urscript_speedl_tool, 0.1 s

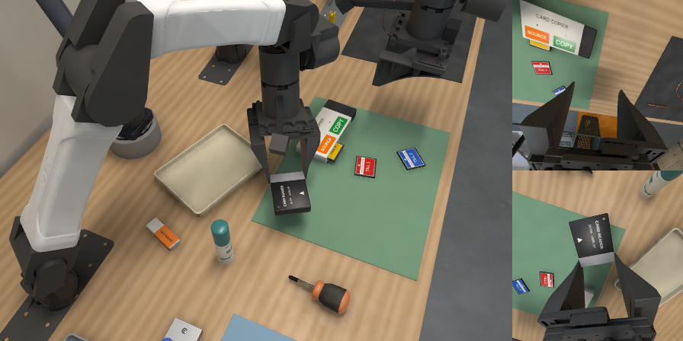R 30 548 408, 4 96 -27, -100 1 -9, 54. L 208 504 609, -4 100 2, 41 0 91, 75. Camera 1417, -3 80 60, 100 3 0

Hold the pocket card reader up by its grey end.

speedl(in_tool([-0.023, 0.037, -0.042, 0.24, 0.10, -0.60]), a=5) # right
rq_move(106) # right
speedl(in_tool([0.000, 0.000, 0.000, 0.00, 0.00, 0.00]), a=5) # left
rq_move(0) # left
